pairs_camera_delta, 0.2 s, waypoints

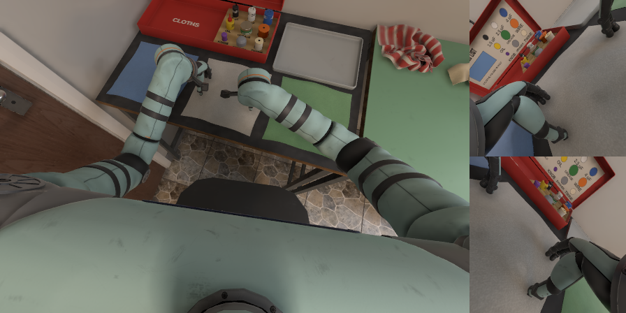R 67 -199 621, 2 30 96, 31 -91 28, 62, tips 13 2 105, 18 77 106, 4 77 105. L -107 -258 642, 2 30 95, -32 91 -28, 61, tips 13 -2 104, 18 -77 106, 3 -76 105. Base. Head 8 66. Camera 549, -2 -30 -95

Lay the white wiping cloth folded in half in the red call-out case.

R: position x=+0 y=+1 z=+3 grip=-1 thumb thumb_x=+0 thumb_y=+0 thumb_z=-1 index index_x=+0 index_y=+0 index_z=-1 middle middle_x=+0 middle_y=+0 middle_z=+0 | L: position x=+0 y=+1 z=+2 grip=+1 thumb thumb_x=+0 thumb_y=+0 thumb_z=+0 index index_x=+0 index_y=+0 index_z=+0 middle middle_x=+0 middle_y=+0 middle_z=+0 | base forward=+0 left=+0 turn_left=+0.0
